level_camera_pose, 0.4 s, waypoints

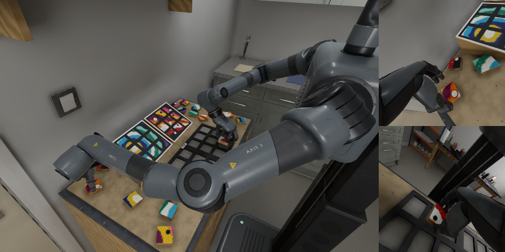R 189 580 689, 0 100 1, 88 1 -48, 45, tips 17 15 123, 26 77 124, 6 77 125, -14 42 56. L -344 578 433, 0 100 0, 61 1 -79, 62, tips 17 -8 124, 27 -86 125, 6 -86 125, -13 -40 67. Base. Camera 645, 2 60 80, 100 -3 0
R547645422500600501588501452045t500500500i500500500m500500500r500500500 L414644358500600500561501421062t500500500i500500500m500500500r500500500 B500500500

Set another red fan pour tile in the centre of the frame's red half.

R547649422500600501588501453030t501514498i500494499m500494498 L415650358500600500561501421056t500495500i499505500m500506500
